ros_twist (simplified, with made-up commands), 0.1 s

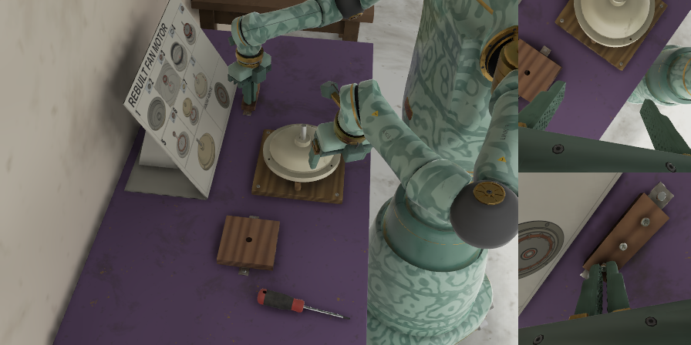R 499 -234 32, 0 1 -100, -75 -66 -1, 7. L 338 186 226, 7 -34 -94, -98 -21 0, 90. Base. Camera 529 1022 1090, -3 -68 -73, -100 4 0

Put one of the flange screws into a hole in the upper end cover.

right_twist: {linear: {x: -0.031, y: 0.052, z: 0.131}, angular: {x: 0.00, y: 0.00, z: 0.00}}
right_gripper: {position: 0.005}
left_twist: {linear: {x: 0.000, y: 0.000, z: 0.000}, angular: {x: 0.00, y: 0.00, z: 0.00}}
left_gripper: {position: 0.090}
cmd_vel: {linear: {x: 0.000, y: 0.000}, angular: {z: 0.00}}
